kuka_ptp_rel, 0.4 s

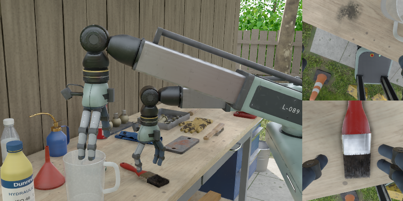R joints -16 91 130 0 -91 141, 578 -16 61, 0 0 -100, -57 -82 0, 70, tips 0 -44 145, 12 43 146, -12 43 147. L joints 14 109 227 0 -109 76, 645 317 260, 0 0 -100, 0 -100 0, 126, tips 0 75 145, 12 -74 147, -12 -74 147. Torso joints 687. Camera 395 1030 540, 16 -96 -23, -99 -17 2

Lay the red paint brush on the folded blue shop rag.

R: PTP_REL {A1 1.15, A2 0.01, A3 2.6, A4 -0.01, A5 -0.01, A6 -1.15}
R: GRIP(70.5)
